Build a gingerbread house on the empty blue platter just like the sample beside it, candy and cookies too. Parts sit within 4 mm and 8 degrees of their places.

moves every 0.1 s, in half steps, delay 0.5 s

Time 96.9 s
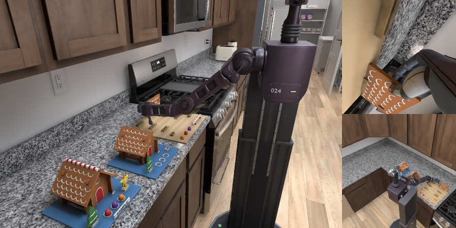C524 R462640583540528587408513538006t513529605i518548606m503547606r489547603l477550592e521602503

Rt504534481l500499500
hold
R502496497m500492496
R502488497
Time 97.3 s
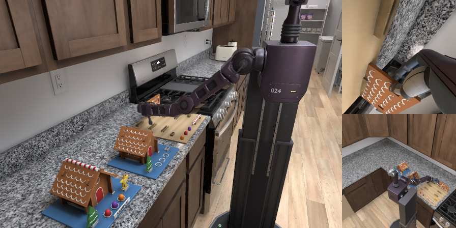C524 R462640583540528587408513538002t513531604i518546606m503545605r490543603l477542592e521602503

R502476497
R502462497
R502456497e489496474
R502468497
hold
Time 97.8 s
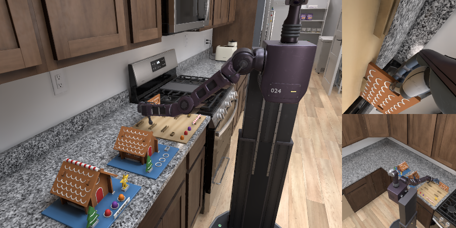C524 R462640583540528587408513538001t514531604i518545605m503544604r490542603l476541592e521602503

hold
hold
R497454500506492505500
R493416502510482510500
